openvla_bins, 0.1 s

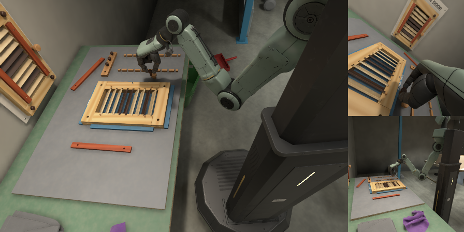R -106 -206 927, 2 56 83, -98 -16 13, 3, tips 20 40 148, 21 72 150, 8 54 76, -14 51 67. Base. Camera 746, -10 -58 -81

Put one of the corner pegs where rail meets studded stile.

140 135 129 128 125 123 0 128 128 128 128 128 128 128 128 128 128 128 128 128 128 128
